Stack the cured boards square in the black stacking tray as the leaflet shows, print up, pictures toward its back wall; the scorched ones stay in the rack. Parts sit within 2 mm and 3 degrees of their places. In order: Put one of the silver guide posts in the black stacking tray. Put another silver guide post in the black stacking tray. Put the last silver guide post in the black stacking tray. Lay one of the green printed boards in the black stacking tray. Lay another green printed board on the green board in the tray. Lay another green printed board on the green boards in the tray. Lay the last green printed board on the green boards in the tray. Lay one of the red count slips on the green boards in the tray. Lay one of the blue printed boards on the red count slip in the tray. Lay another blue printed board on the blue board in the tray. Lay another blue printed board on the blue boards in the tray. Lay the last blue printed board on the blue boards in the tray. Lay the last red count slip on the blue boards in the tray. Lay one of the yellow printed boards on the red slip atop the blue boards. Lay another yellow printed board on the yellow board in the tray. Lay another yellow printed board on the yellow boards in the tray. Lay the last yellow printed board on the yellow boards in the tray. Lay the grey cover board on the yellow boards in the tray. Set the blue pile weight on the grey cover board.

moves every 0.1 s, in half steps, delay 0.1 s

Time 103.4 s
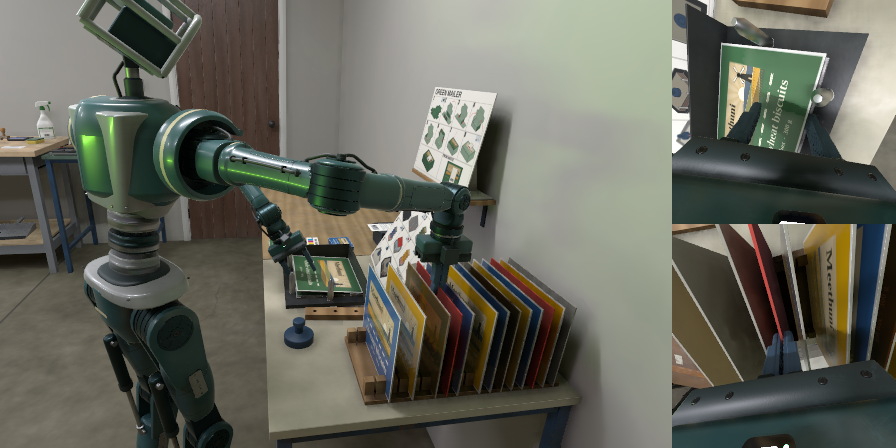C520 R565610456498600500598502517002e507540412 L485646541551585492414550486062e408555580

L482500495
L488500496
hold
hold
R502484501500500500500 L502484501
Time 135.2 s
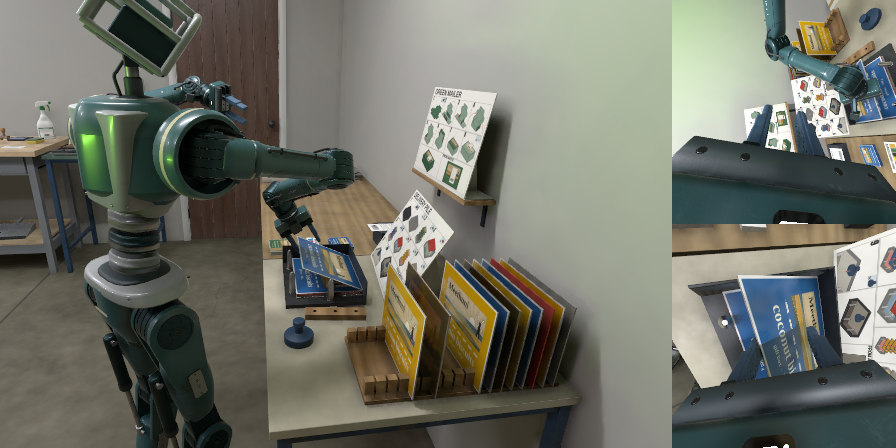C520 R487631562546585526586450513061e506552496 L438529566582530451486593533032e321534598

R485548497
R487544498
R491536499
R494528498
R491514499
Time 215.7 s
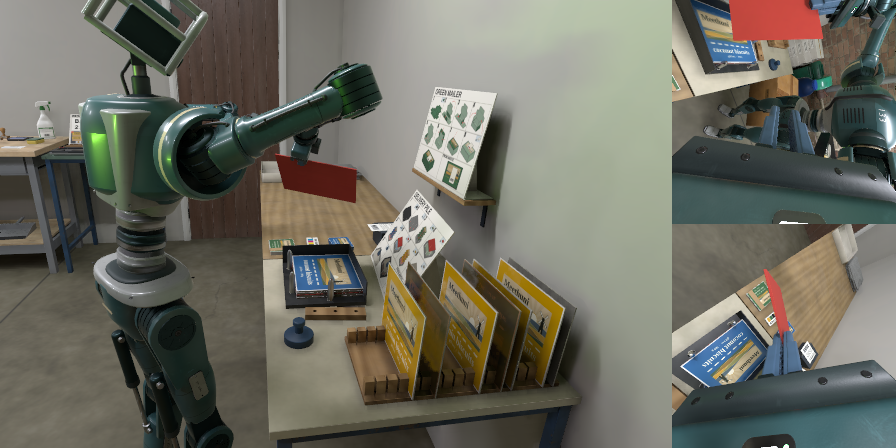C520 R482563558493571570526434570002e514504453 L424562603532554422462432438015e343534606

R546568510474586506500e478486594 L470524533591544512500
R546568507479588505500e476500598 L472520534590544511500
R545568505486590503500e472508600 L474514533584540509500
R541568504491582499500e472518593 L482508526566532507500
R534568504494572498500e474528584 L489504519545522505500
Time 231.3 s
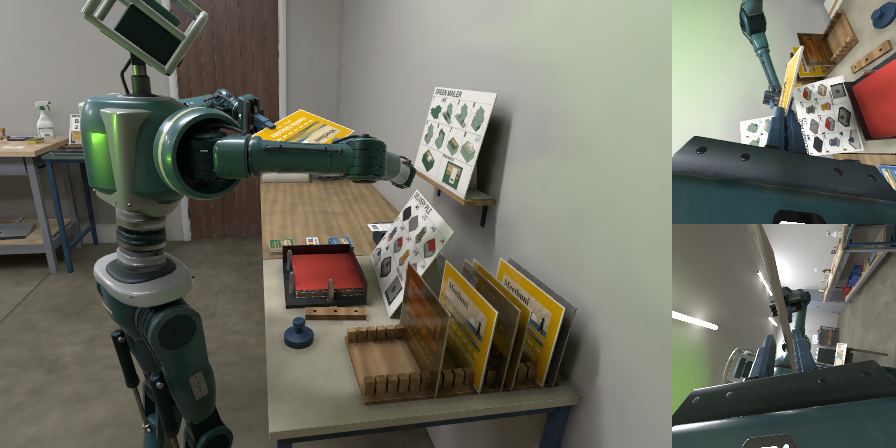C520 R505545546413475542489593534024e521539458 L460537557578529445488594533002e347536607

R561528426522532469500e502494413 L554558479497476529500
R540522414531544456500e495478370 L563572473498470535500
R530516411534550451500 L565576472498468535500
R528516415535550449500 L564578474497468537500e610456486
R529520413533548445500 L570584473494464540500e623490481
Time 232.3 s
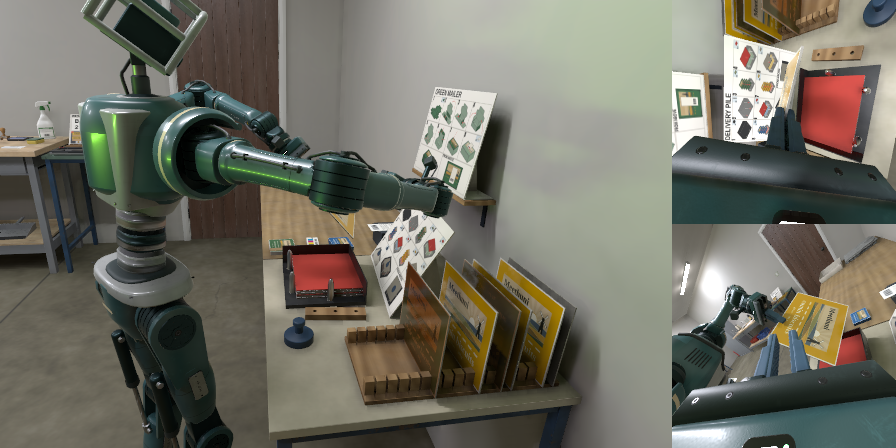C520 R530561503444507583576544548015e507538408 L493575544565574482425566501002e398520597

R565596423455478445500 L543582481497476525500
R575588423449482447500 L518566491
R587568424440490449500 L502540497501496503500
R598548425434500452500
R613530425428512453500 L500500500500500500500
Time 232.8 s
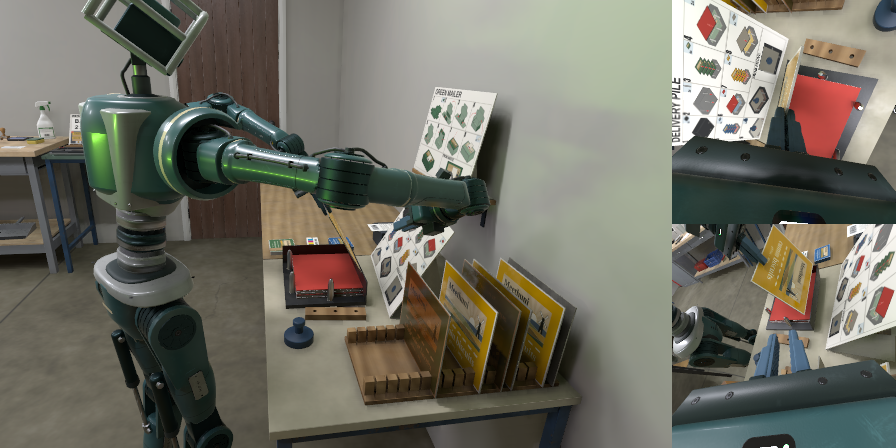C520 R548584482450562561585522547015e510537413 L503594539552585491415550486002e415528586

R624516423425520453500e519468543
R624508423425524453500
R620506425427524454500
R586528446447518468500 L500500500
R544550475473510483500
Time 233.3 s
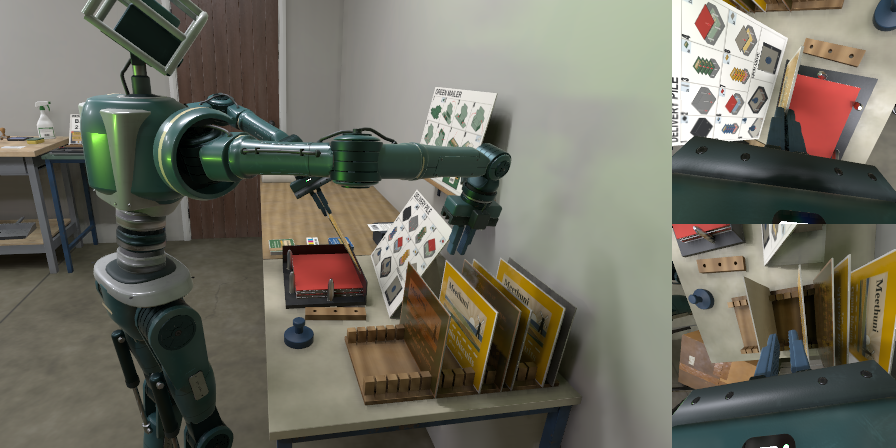C520 R578589462490599512597507523015e515531424 L503594540552585491415550486002e415528586

R516548491490504493500
R504522501
hold
hold
hold
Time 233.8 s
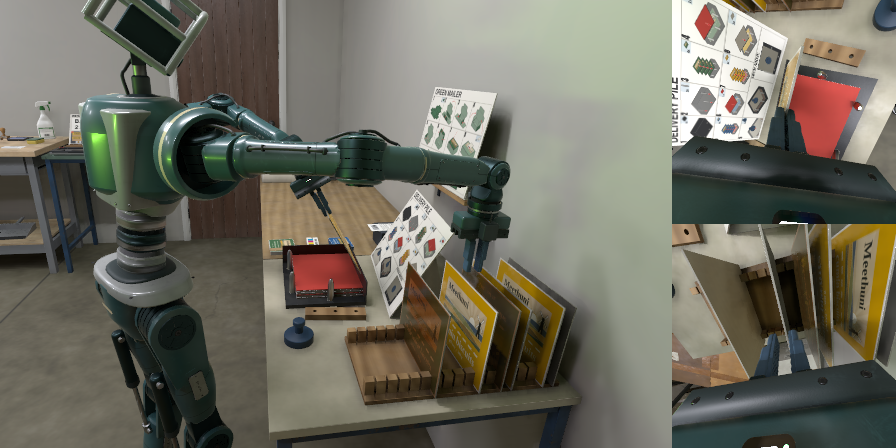C520 R584597458498600500598502518015e517532428 L503594539552585491415550486002e415528586

hold
hold
hold
R500502500 L500502500
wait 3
L501518506
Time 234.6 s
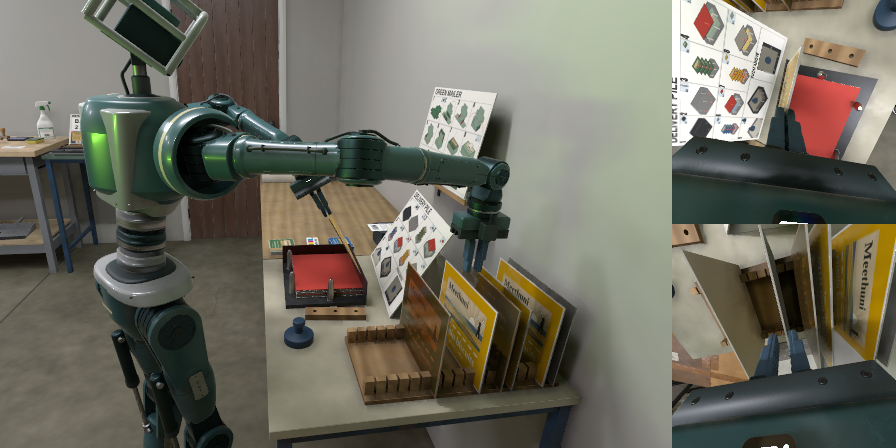C520 R584597459498600500598502518015e517532428 L503595539552585491415550486002e415528586

R500504500 L503538509
R500528500 L505552513501500498500
R500552500498502499500 L507552515
R500556500 L507540515
R500548500 L507524515
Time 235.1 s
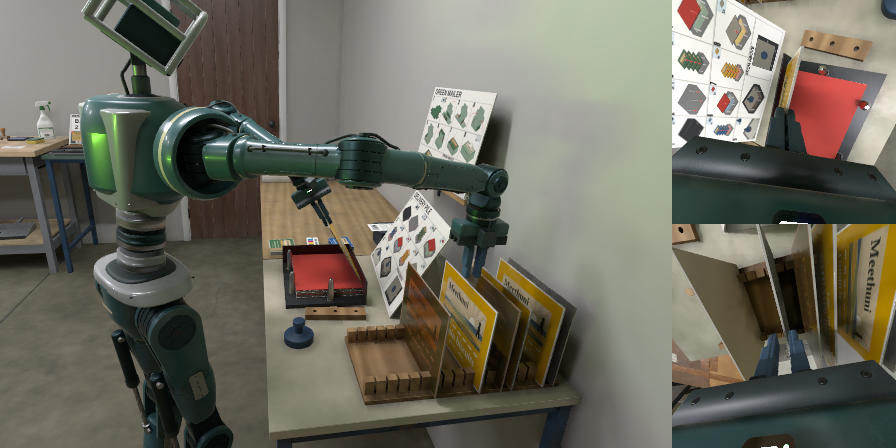C520 R584602458498600500598502517015e517534429 L504604542552585491415551486002e415534586

R500532500 L505510511
R500520500 L503506507
R500510500
R500504500 L502502501
hold
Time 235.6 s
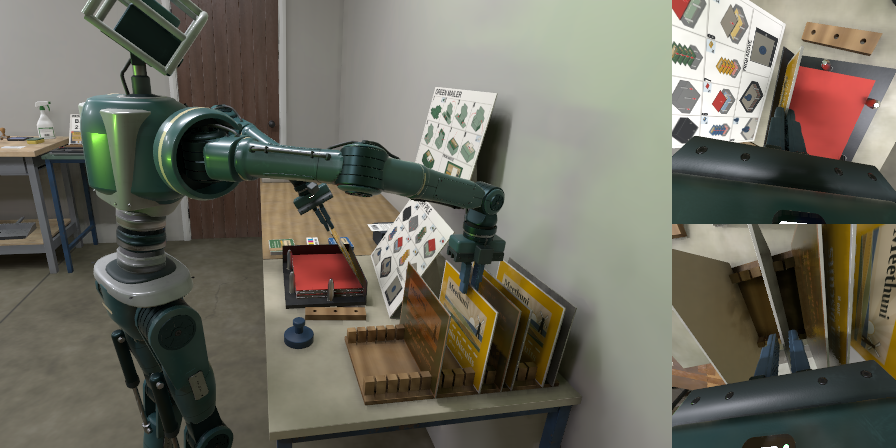C520 R584610458498600499599502517015e518537430 L505608544552585491415551486002e416536586

R500500500500500500485 L502500501500500500522
hold
hold
hold
hold
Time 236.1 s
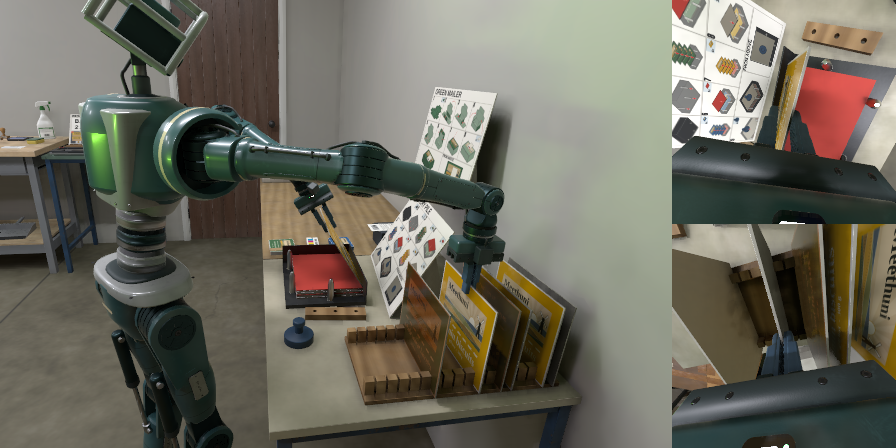C520 R584610458498600499599502517003e518537430 L505608544552585491415551486022e416536585

hold
L496504499500500500513
L478518497
L459534493500500500521
L452546491e486512513
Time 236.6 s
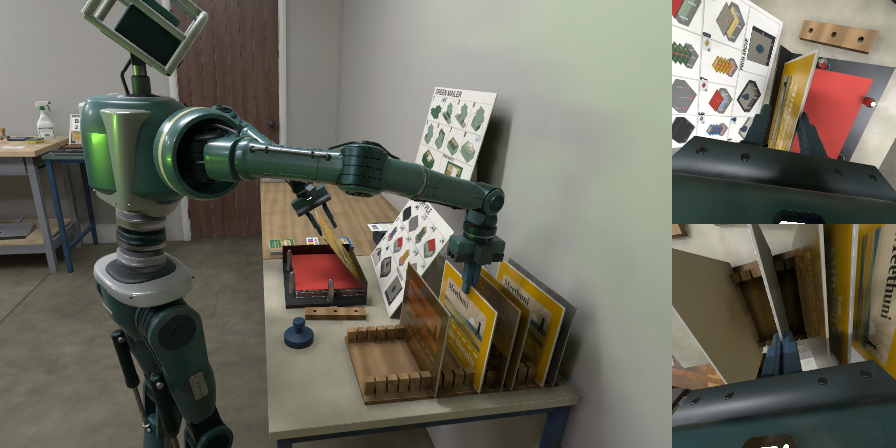C520 R584610458498600499598502517002e518537430 L502610544552585491415551486041e415537586

L457548492500500500515
L463548494
L467550494500500500505
L472552495
L473556493
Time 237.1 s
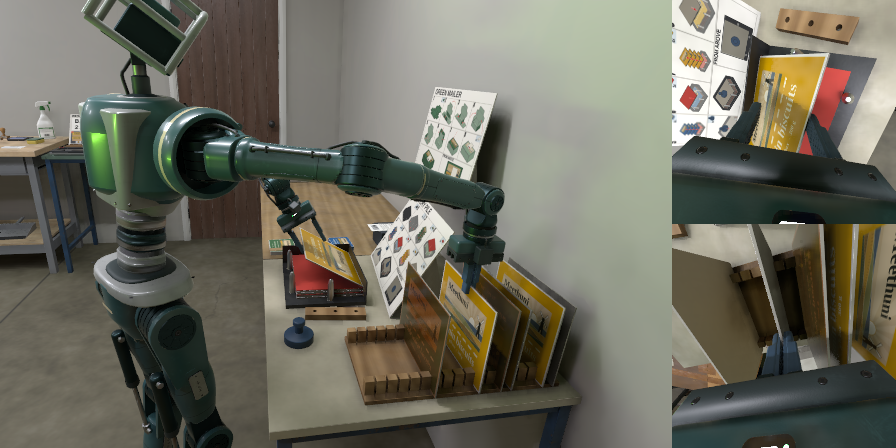C520 R584610458498600499598502517002e518537430 L492623542552585492415551486062e411542589

L476554496
L480552498
L484548499
L488542499
L492534497
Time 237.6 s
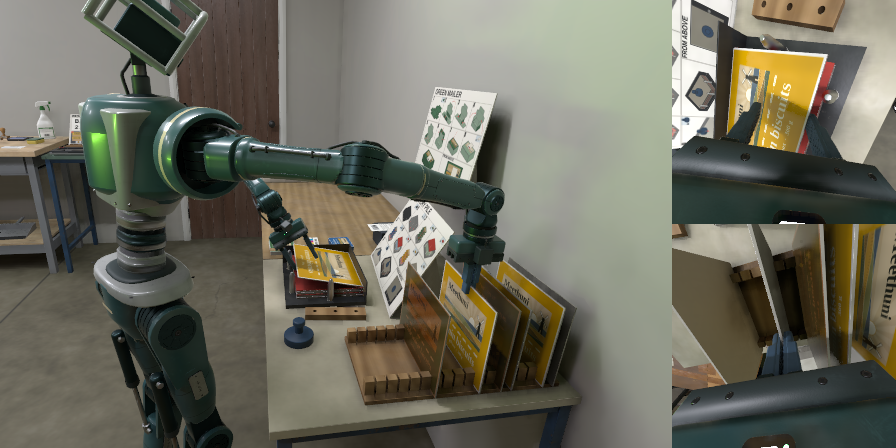C520 R584610458498600499598502517002e518537430 L487637541552585492415551486062e409553589

L494526498
L490516498e498506499
L487506498
L482500497
L482498497
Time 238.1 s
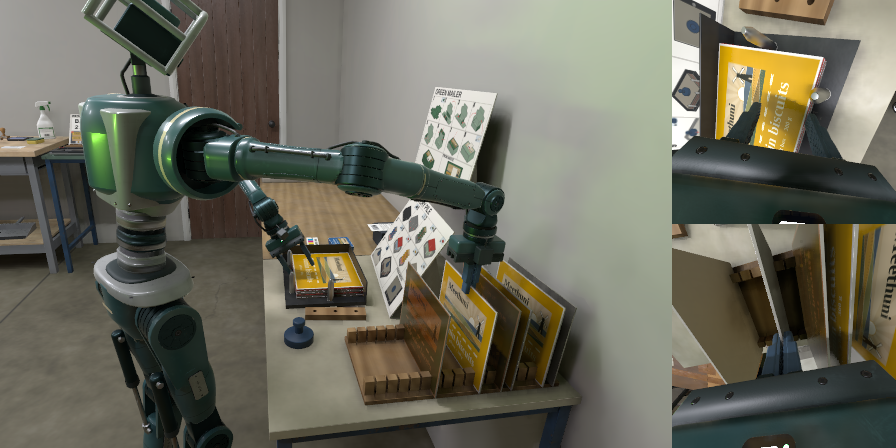C520 R584610458498600499598502517002e518537430 L484641541552585492415551486062e408557589

L488498496
L496500499
hold
hold
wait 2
R502482501 L502484501
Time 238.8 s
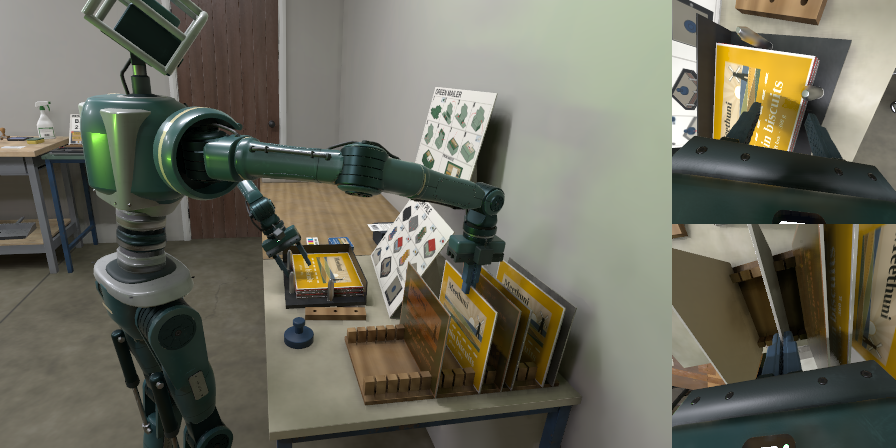C520 R584610458498600499598502517002e518537430 L482641541552585492415551486062e407557590

R502462501502500501500 L504464501
R497432501506500502500 L509434501
R492410497512500504500 L510410502500502500471
R477390491527502507500 L502392508497506498500e487416523
R465380488544502511500 L488386514491510496500e467410530
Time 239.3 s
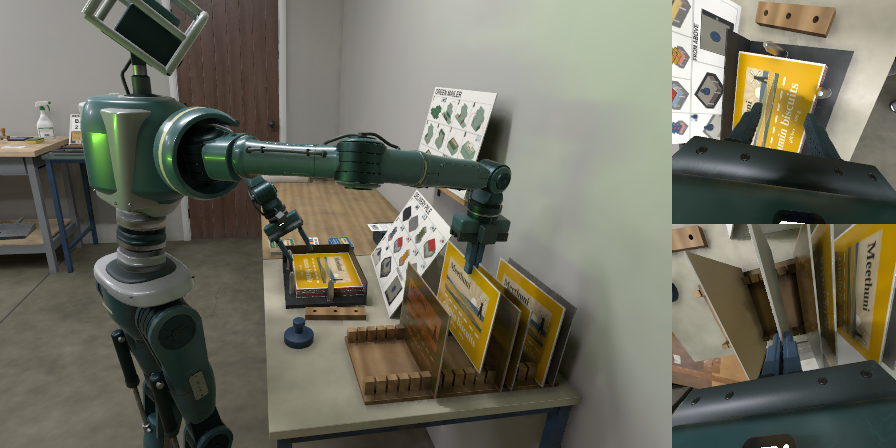C520 R583595458496600506598503517002e517533427 L484626541553585491415551487054e407549592

R462376481560502512500 L472386519487514494500
R468372480571502513500 L461388521484520491500
R473368476579504516500 L456390525485524487500
R475370480578502517500 L456390525484524484500
R464394502565500523500 L457388526488524479500
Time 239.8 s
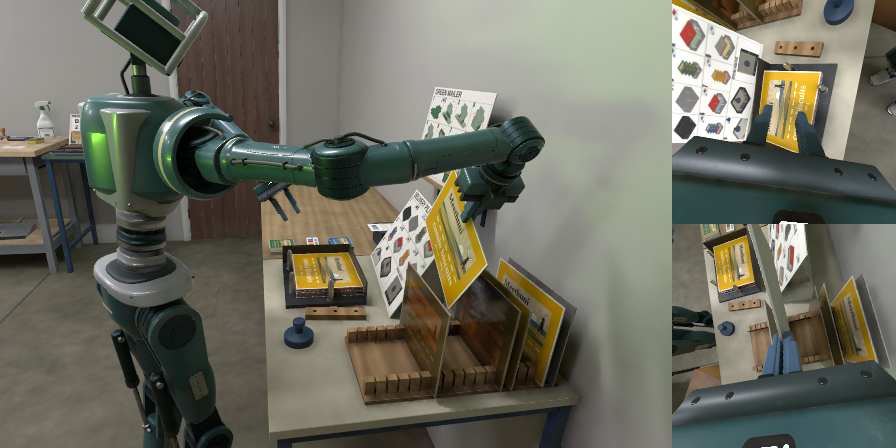C520 R574562453486578561598504517002e509532410 L475596546556578473418557494033e390527602

R452424535543496530500 L457388526491524474500
R435460572520492538500 L456388528494526469500
R424486596504488544500 L458388529498526464500
R418498608496484548500e508496510 L458386529501526460500e392530505
R418500608494484547500 L456386528505526457500e402532498
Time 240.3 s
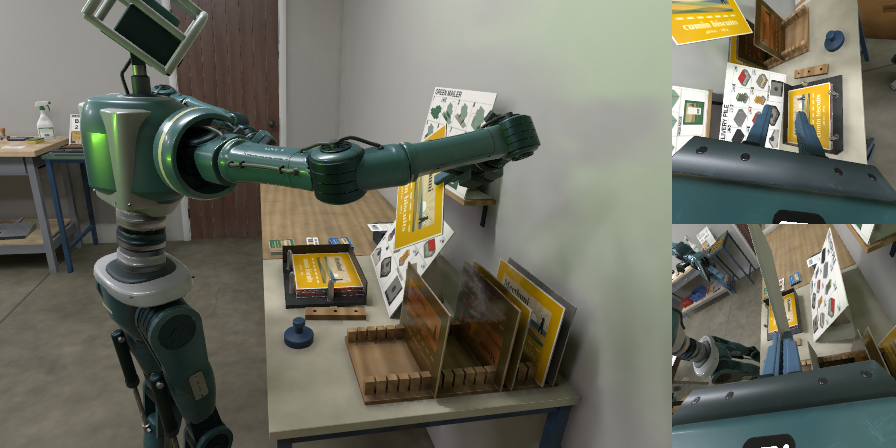C520 R559548467462553576592530526002e508533408 L463567553566560456436577508033e361524607

R418498608494484547500 L457386531511524456500e411530492
R419498607494484547500 L457388531515522454500e425530489
R419498610494484547500 L458390529517520454500e434524486
R419496610494484547500 L462400527516518455500e449518486
R420498608493484549500 L472428519514514466500
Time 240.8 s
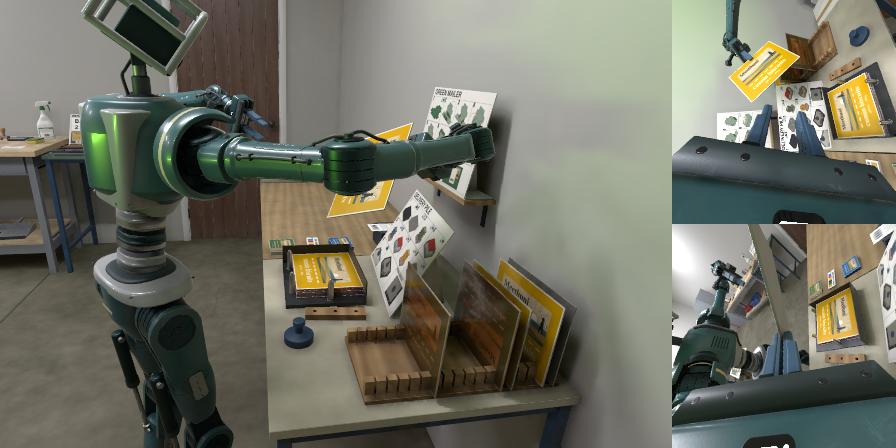C520 R537547495432534565567565535002e512532416 L451538561576538447474592528033e339531605

R422496609493484549500 L484452513508510478500
R423496607494484547500 L493478507502504490500
R423494607495484545500e524504578
R423494607494484547500e521508585
R426494607493486546500e517516587
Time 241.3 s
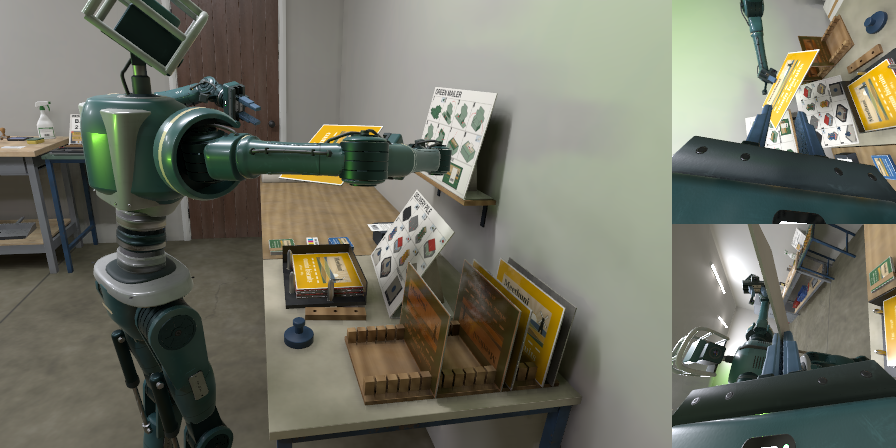C520 R517546523415504552528588538002e519533433 L448529563578529444489593534033e334533604

R428496604494486544500e512524591
R434494595496486541500
R450496575496490531500
R469496549497494522500
R485498521
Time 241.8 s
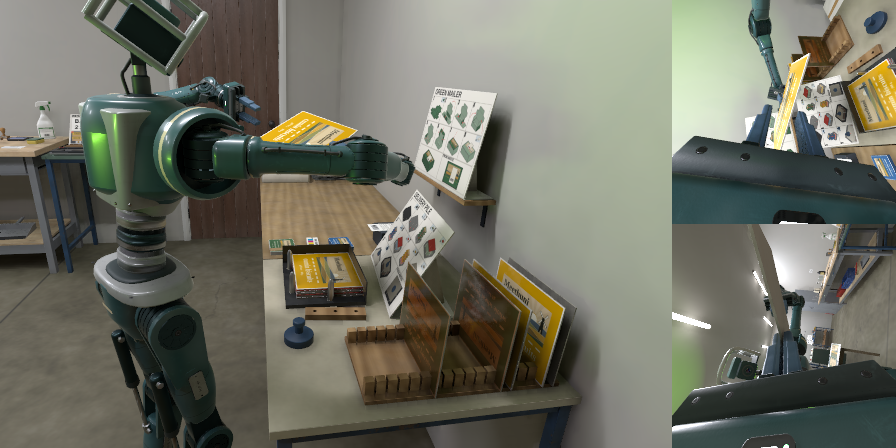C520 R501544547412477542492594534002e521538455 L448529563578529444489594534033e334533604

hold
R500500500500500500500
hold
hold
hold
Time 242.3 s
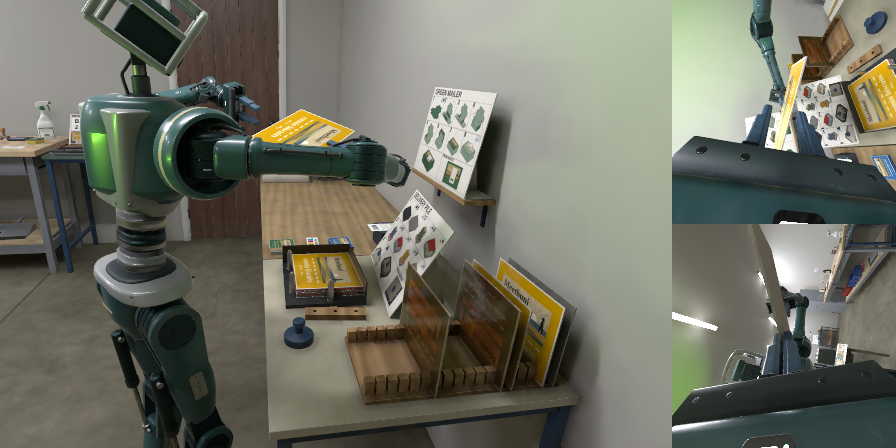C520 R500544548413474542489593534002e521540458 L448529563578529444489594534033e334533604

R501498498
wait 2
R500500500
R500506500 L508512498
L521526498500502500500
R500502500 L537534492500502500491
L549532483
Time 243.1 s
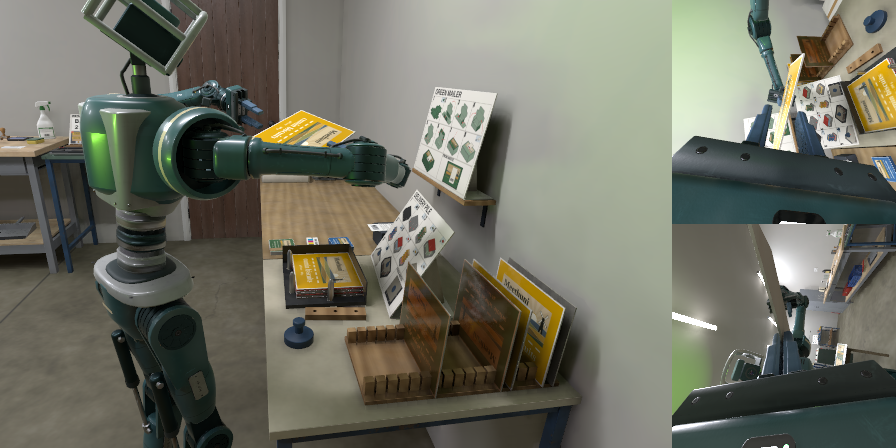C520 R500545548413475542489593534002e521540458 L451532563577529444489593534033e336534604

L547526474
L536518476
L522510486
hold
hold
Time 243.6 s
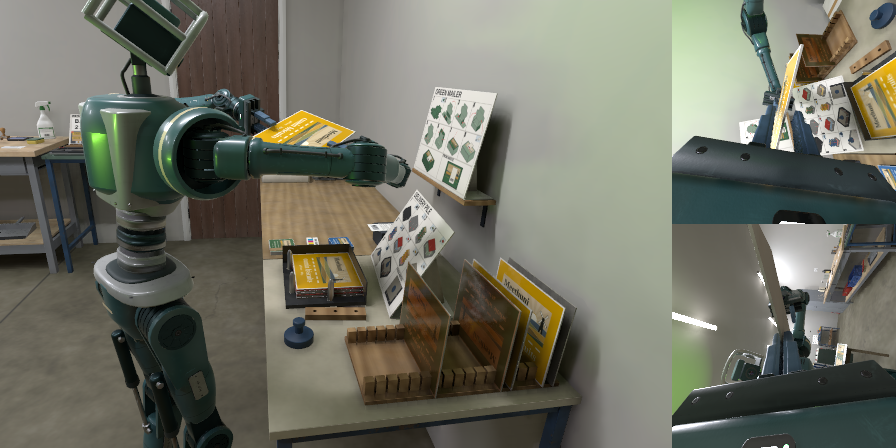C520 R500545548413475542489593534002e521540457 L460537558577529444489593534024e346534607

hold
L500500500500500500476
hold
L500500500
hold
hold
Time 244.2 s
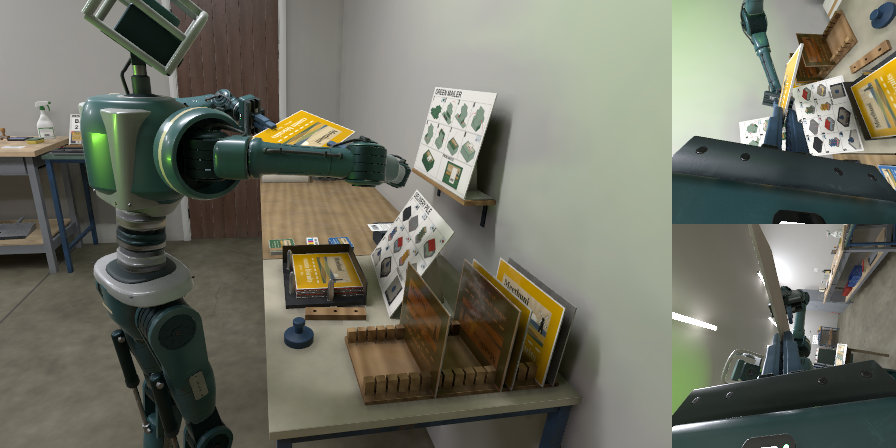C520 R500545548413475542489593534002e521540457 L460537558577529444489594534003e346534607

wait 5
L500496500
hold
hold
hold
R500496500500500500522 L500494500
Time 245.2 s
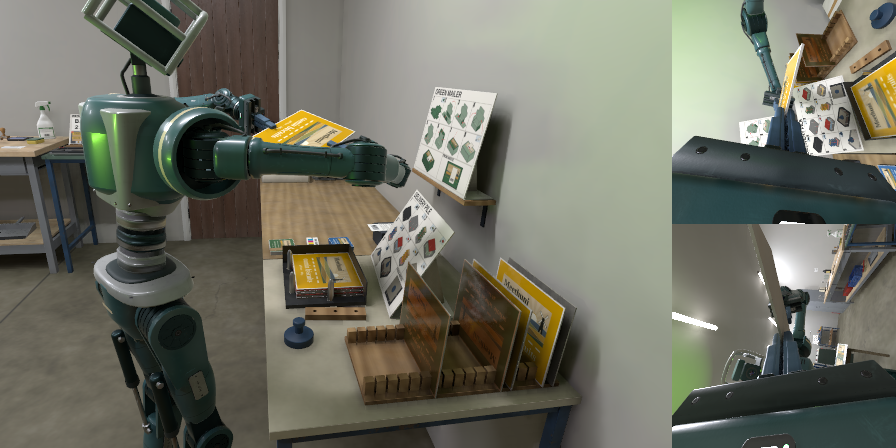C520 R500545548413474542489593534002e521540457 L460537558577530444489593534002e347534607

hold
hold
hold
R501500498
R515504493
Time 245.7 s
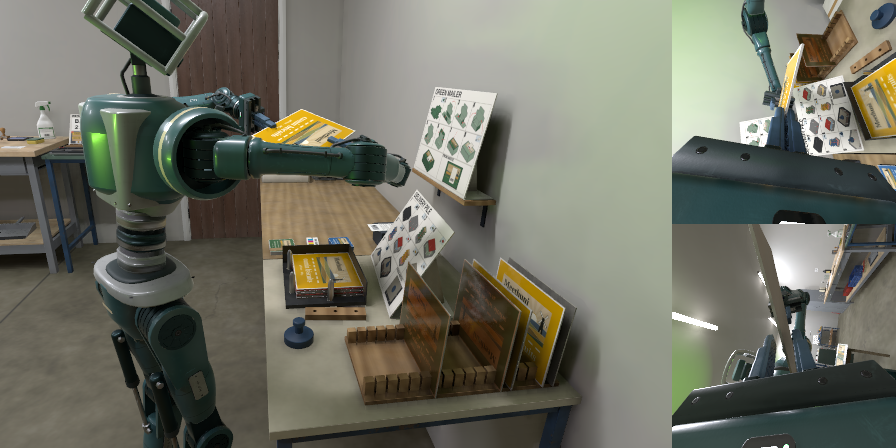C520 R500544548413474542489593534024e521540457 L460536558577530444489593534002e347534607

R533510484
R560520469 L509510497499496504500
R582526452497500501491 L523526492499490512500
R567526425486504500500 L544552482498480523500
R535524400471506499500e498476401 L561572474496470534500
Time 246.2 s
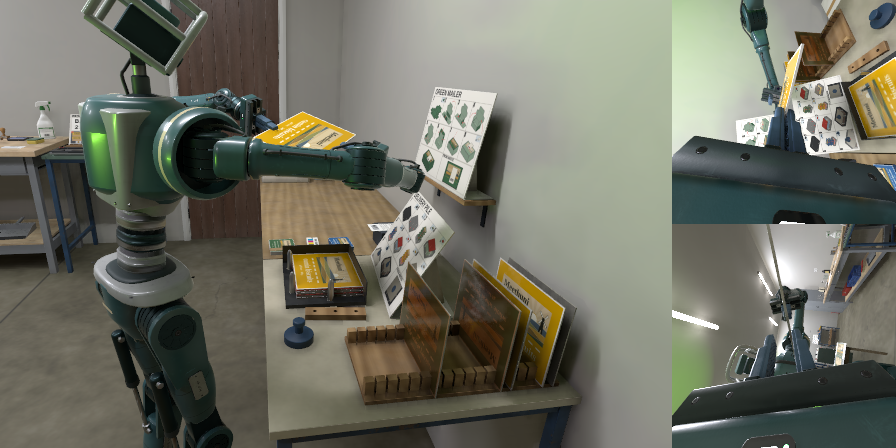C520 R511548542413475542489594533019e521542457 L462539557578532446484593533002e349532607

R508518391465508498500 L567578471497466537500
R499516397465508498500 L561576474498466535500e604376462
R495518399465506498500 L561580479497466537500e614404455
R494520389461508497500 L568588476496464541500e628452455
R497522378458508498500 L575594472496460544500e641490451
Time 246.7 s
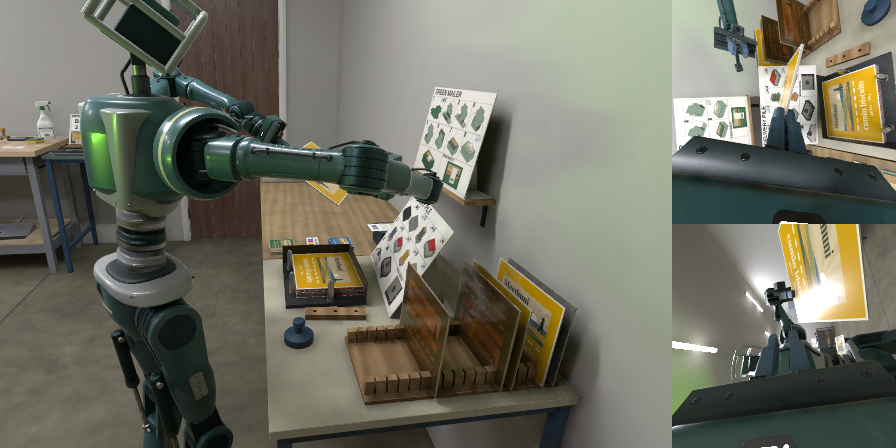C520 R515553516416489553491599506015e518537429 L479558551576555467448583520002e373507602

R497520374455510498500 L578594469496458544500e643508441
R497520374453514501500 L575594469495460543500e636520434
R501520379448520508500 L568594472497462539500
R509518382444530517500 L553588476497470532500
R516516385439540526500 L529576483497484518500
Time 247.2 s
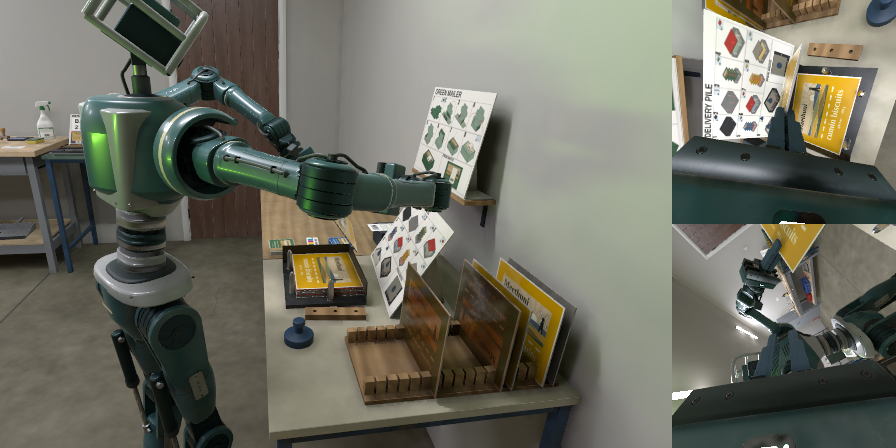C520 R515559484424513563488594467015e501539400 L498583543557581487418557493002e407510586

R520516390436550533500 L509552494499494504500
R524516392432556535500 L499526502500498500500
R525516393431558537500
R527516390432560538500 L500500500
R525518386432562538500e439474472
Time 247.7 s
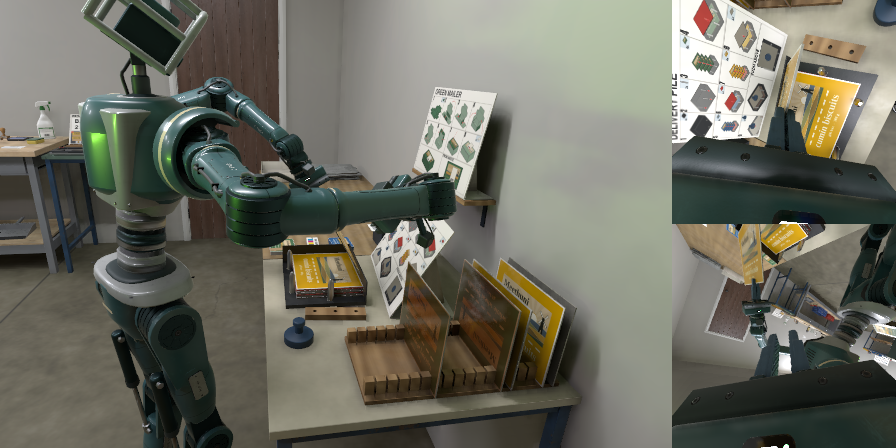C520 R520563455450537578443554438015e478542383 L502594541551585491415550486002e415516582

R524518385432560535500e450468480
R522520381430558531500e461458485
R515522377428556523500e465450490
R509522368425554516500e461444493
R502522363424552508500e459442496
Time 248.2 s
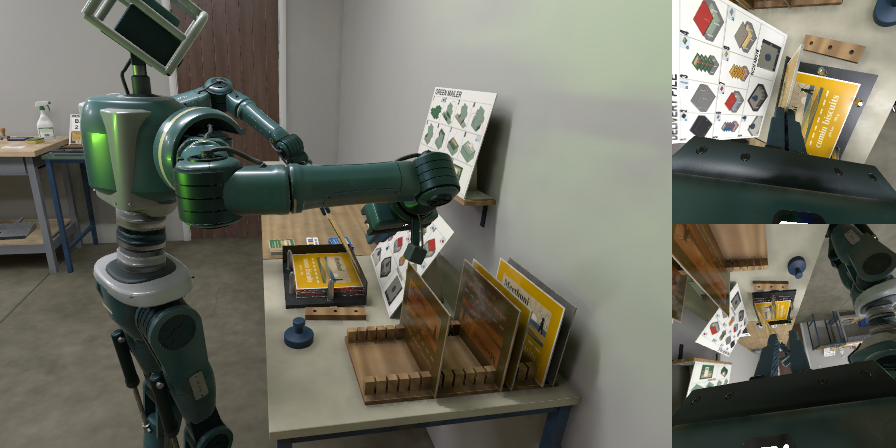C520 R526568424475572564406498466015e465532378 L502594541551585491415550486002e415516582

R500520356423550502500e461438500
R497520357422546500500e468440504
R495518356421544501500e479440510
R493516359424542501500e491446513
R493510376434536500500e500456514
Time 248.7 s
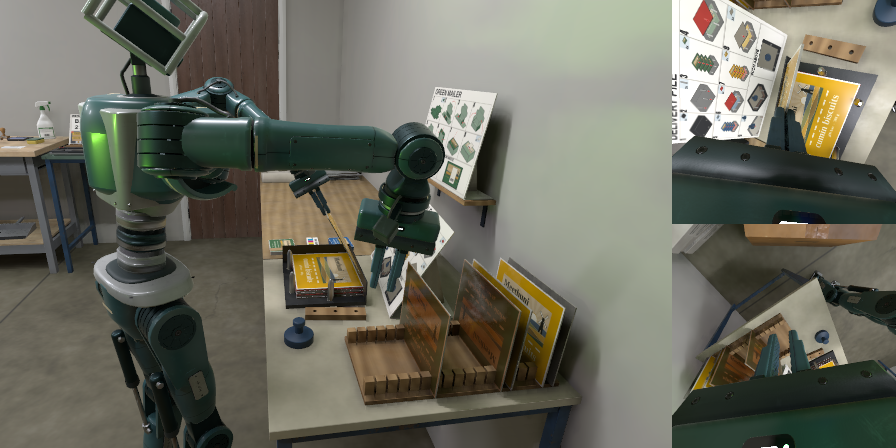C520 R525574387489599511402488517015e456517378 L502594541551585491415550486002e415516582

R494508411451526500500e506470512
R496506446470516501500e507484507
R499504477486508500500
hold
R500500500
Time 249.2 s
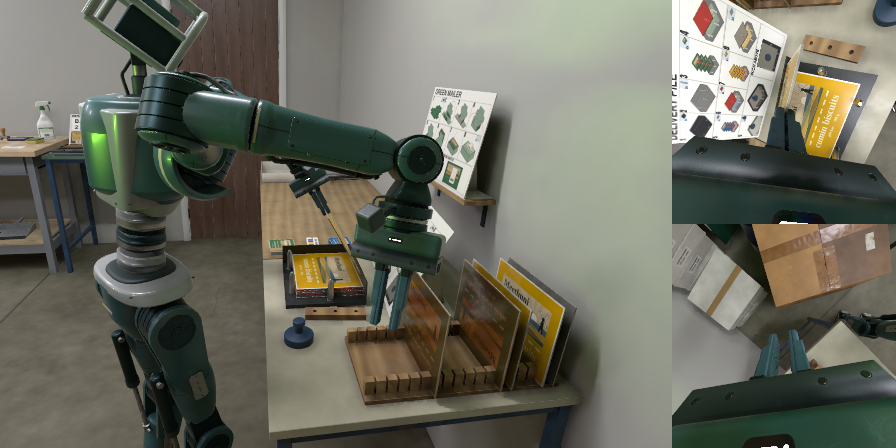C520 R524575367488596476409498541015e457510380 L502594541551585491415550486002e415516582

R500500500
hold
L500500500
R500502500 L500502500
L500504500
R500502500
hold
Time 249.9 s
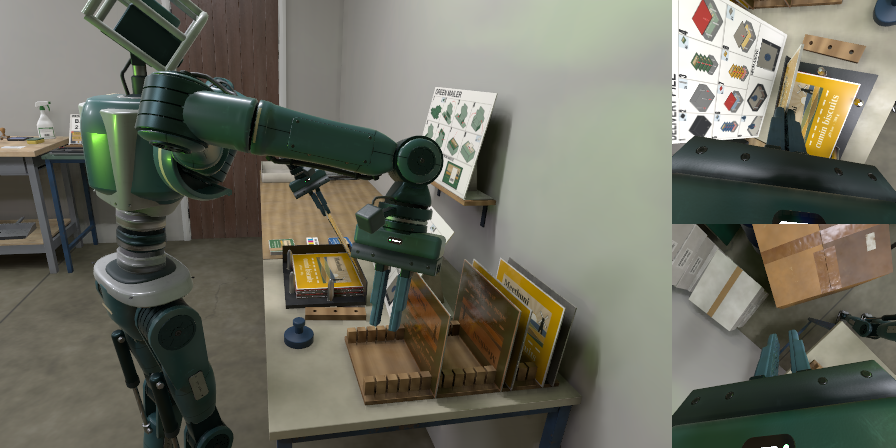C520 R524575367488596476409499541015e457510380 L502595541551585491415550486002e415517582

L500500500
hold
L502510501
L503528502501500498500
L505542506
L508544510
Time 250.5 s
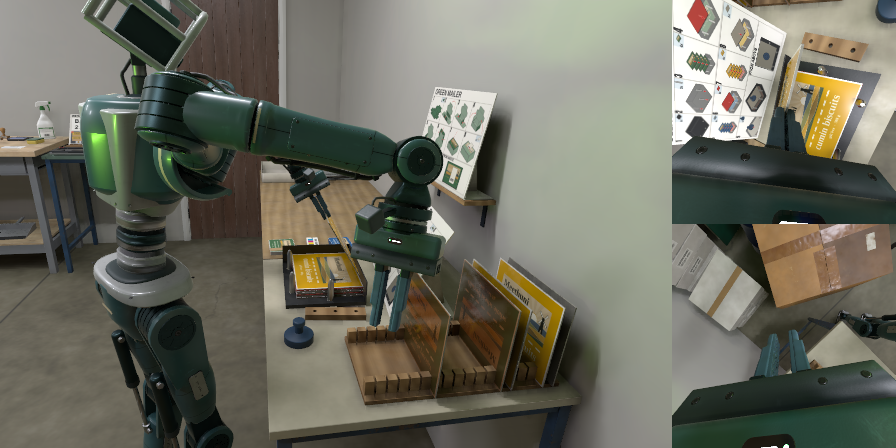C520 R524575367488596476409499541015e457510380 L502599541552585491415550486002e416518582

L509534511
L509522511501500498500
R500500500 L508514510
L504508508
L502504504500500500522
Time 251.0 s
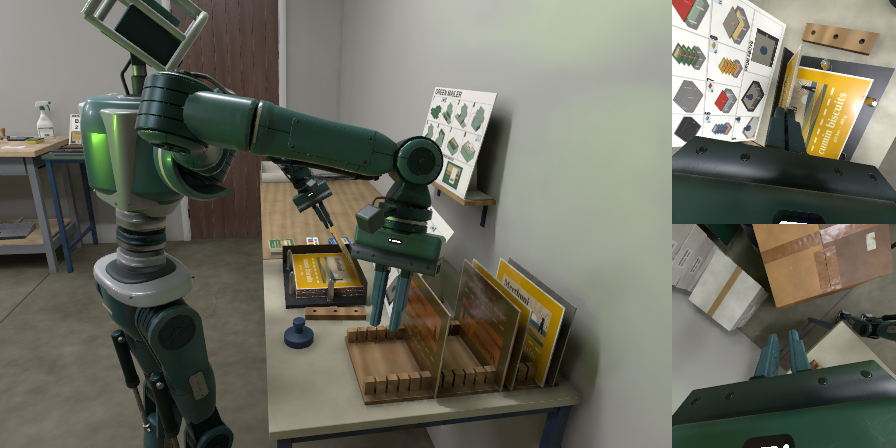C520 R524575367488596476409499541015e457510380 L504606544552585491415551486002e418524581

hold
hold
hold
hold
hold
L488510499500500500513
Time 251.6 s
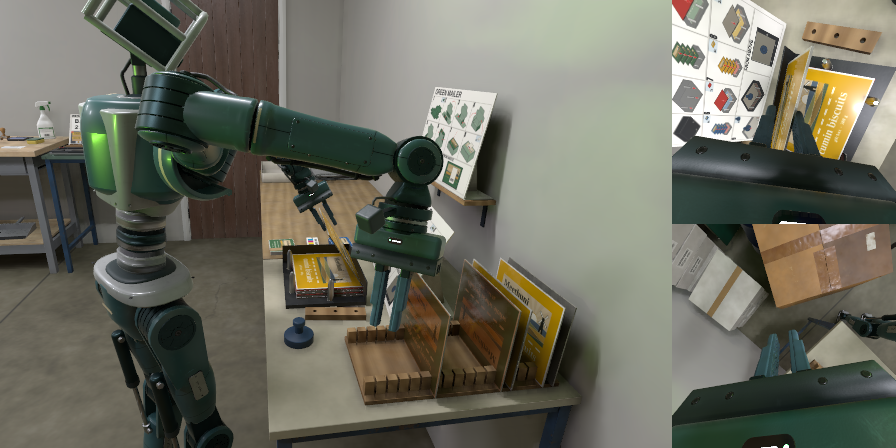C520 R524575367488596476409499541015e457510380 L505606545552585491415551486024e418525582

L469528496e494496505
L454542493500500500522
L454546493
L460548494500500500516
L467552494
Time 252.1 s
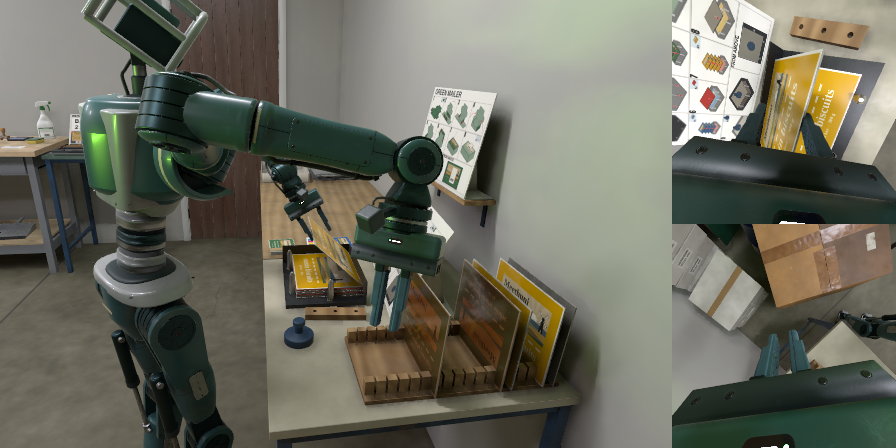C520 R524575367488596476409499541015e457510381 L497614543553585491415551486049e417526583

L470554494500500500504
L472556495
L475554497
L478554497
L482550497e496540502
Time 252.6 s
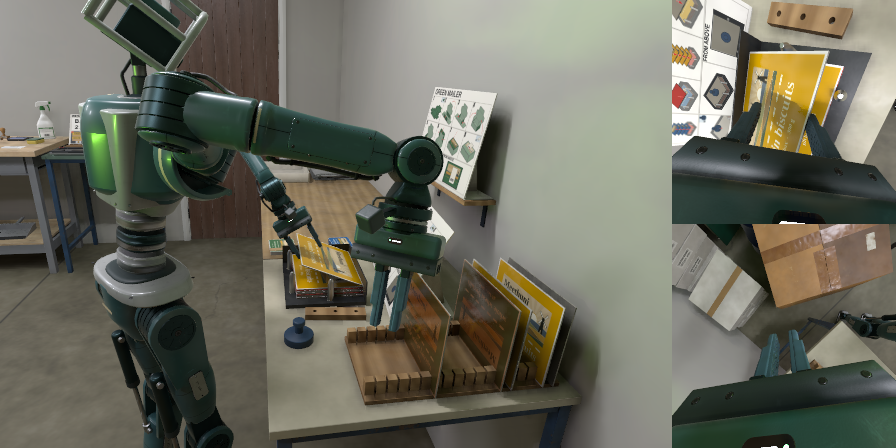C520 R524575367488596476409499541015e457510381 L489628542553585491415551486062e415537587

L487546498e498534499
L492538497e496534499
L492534497e492536502
L492522497e489530505
L488510499e484522509
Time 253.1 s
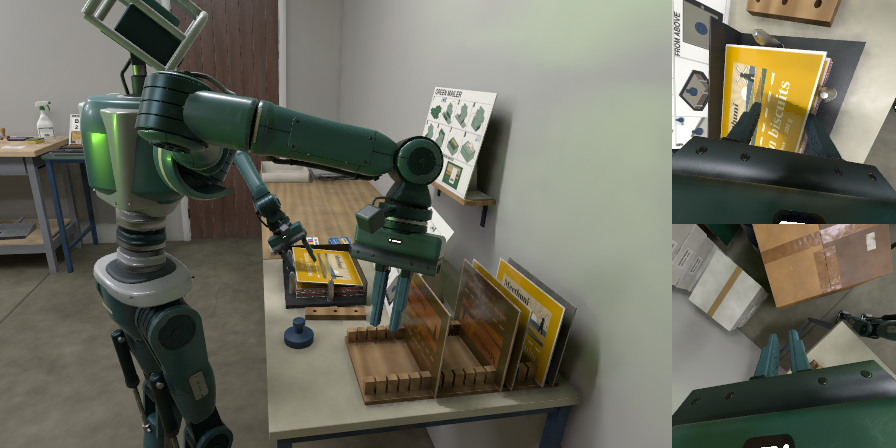C520 R524575367488596476409499541015e457510380 L486639542552585491415551486062e413547587

L485500497e482514512
L481498496
L483500496
hold
hold
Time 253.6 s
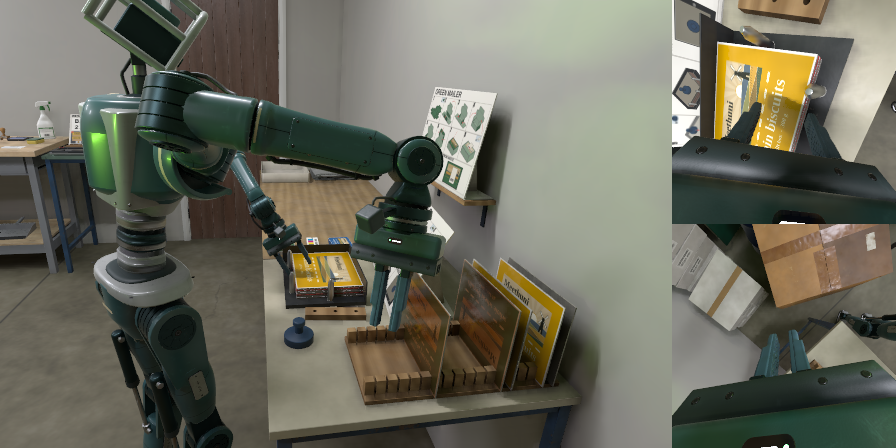C520 R524575367488596476409499541015e457510380 L482640541553585492415551486061e410551589

hold
L502486501
L503466502
L509434504
L510412507499500502460e503420507
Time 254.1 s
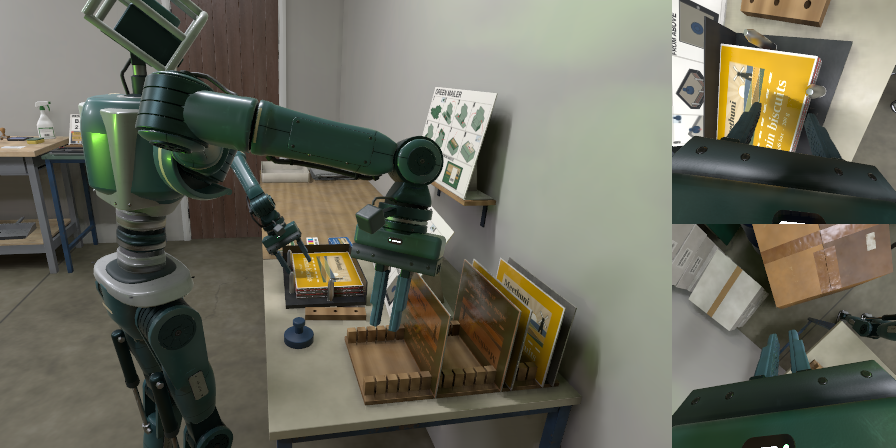C520 R524575367488596476409499541015e457510380 L482637541553585492415551486061e410549590

L496404519498496503460
L478410536497492508460
L453426557498486513464
L434438574497480518500
L424446581497478518500e425432531
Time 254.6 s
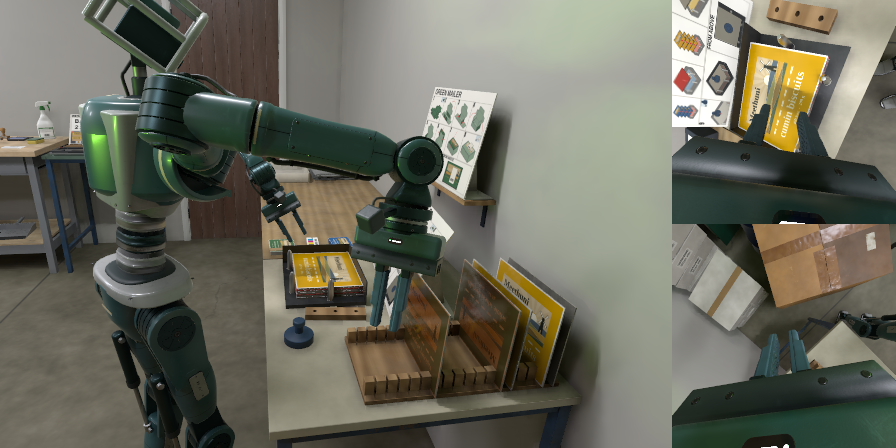C520 R524575367488596476409499541015e457511381 L479615548549587493414547481034e404528595

L424446581497478518500
L424446581496478519500
L423448583496478519500
L423446583496478519500
L421446582498478520500e408470509
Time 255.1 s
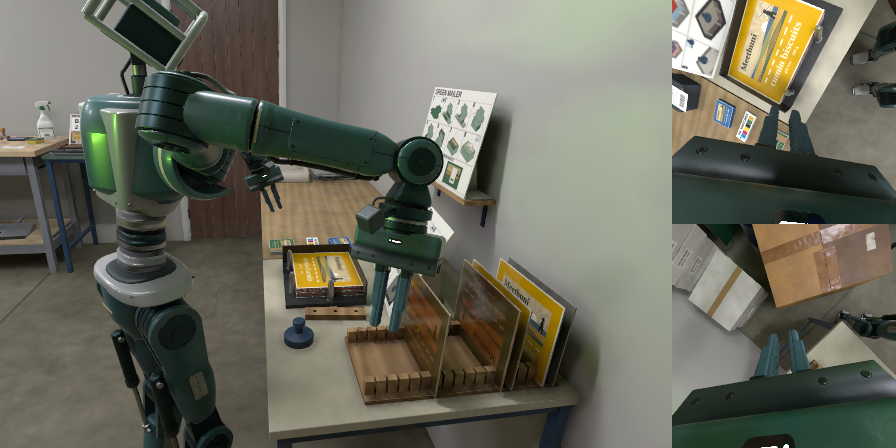C520 R524576367488596476409499541015e457510380 L459600569535593499413532462016e381513602

L421444582498478520500e413476503
L424446581498480520500e415482500
L423446583496478519500e417496501
L423446583496478519500e421512501
L423444583498478520500
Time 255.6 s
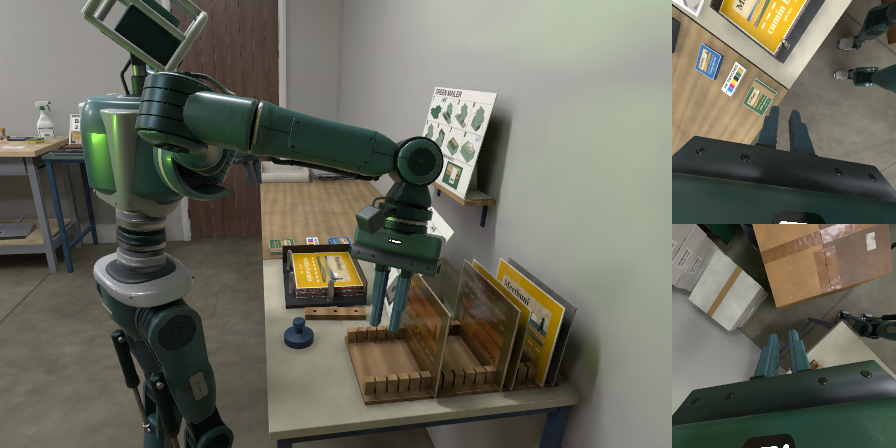C520 R524576367488596476409499541015e457510380 L439585590520598501418517445016e358508603

L421444582498478520500
L426446578497480518500
L433452573497480518500
L448464557500484514500
L465478537500490510500
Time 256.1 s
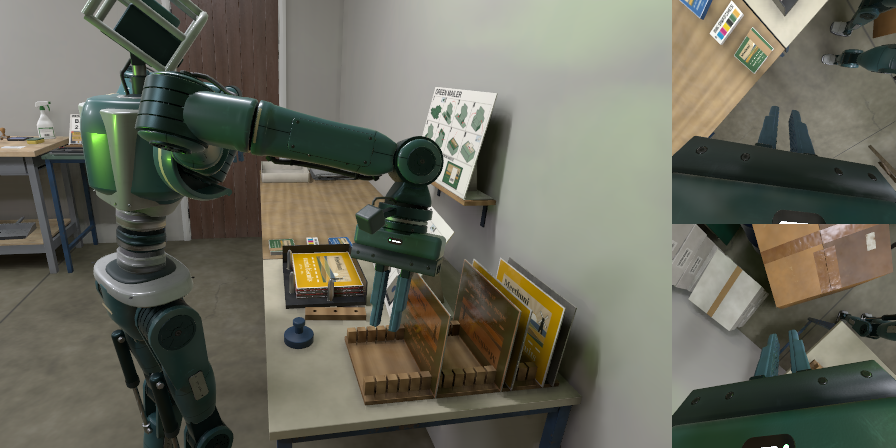C520 R524575367488596476409499541015e457510380 L420571609505600500428503431016e343510601

L482490519
L494498508501498503500
L501500503
hold
B500500501
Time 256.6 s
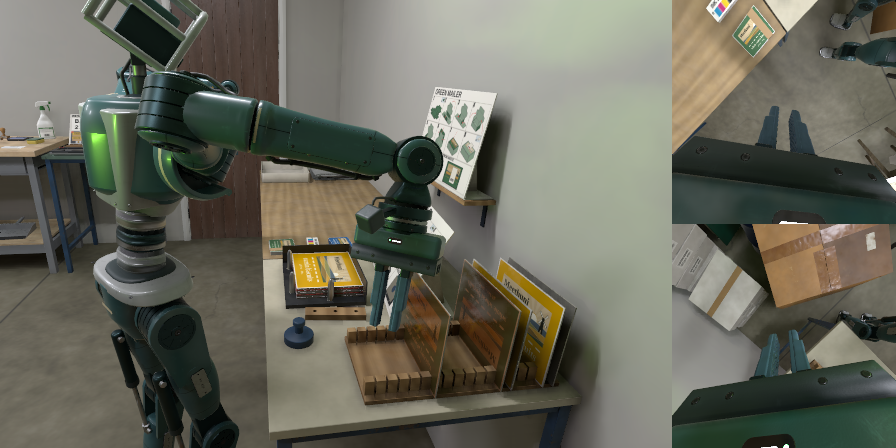C520 R524575367488596476409499541015e457510380 L415568614500600500431500428016e341510601

B500500510
B500500526
B499501544
B499501558
B499501565
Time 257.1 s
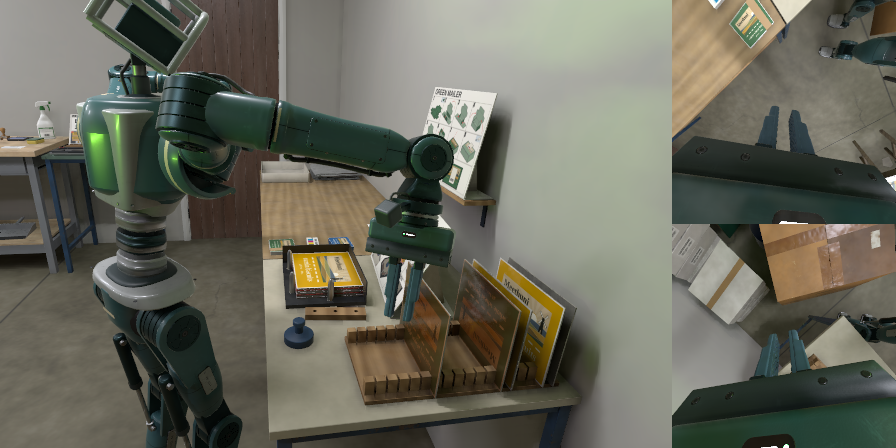C520 R532576376489596475406499535015e463510385 L406568615500600500436500423016e333510597

B499501566
B499501560
B499500547
B499500530
B500500514
